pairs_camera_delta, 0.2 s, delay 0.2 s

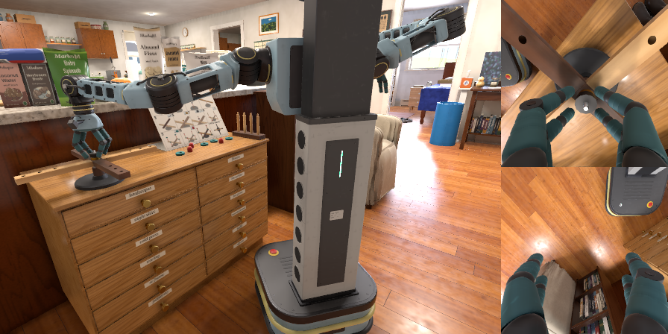R 580 -364 1272, 3 94 33, -98 10 -19, 112, tips 19 -66 131, 19 66 131, -19 66 131, -19 -66 131. L -535 -49 914, 5 94 33, -100 7 -3, 26, tips 19 21 131, 19 -21 131, -19 -23 131, -19 23 131. Base. Camera 1036, -3 -94 -34

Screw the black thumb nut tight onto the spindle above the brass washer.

R: position x=+0 y=+0 z=+0 | L: position x=-1 y=+0 z=-1 rotation rx=-2.5 ry=-36.4 rz=-12.5 grip=-1 thumb thumb_x=+0 thumb_y=-1 thumb_z=+0 index index_x=+0 index_y=+0 index_z=+0 middle middle_x=+0 middle_y=+2 middle_z=+0 ring ring_x=+0 ring_y=-3 ring_z=+0 | base forward=+0 left=+0 turn_left=+0.0
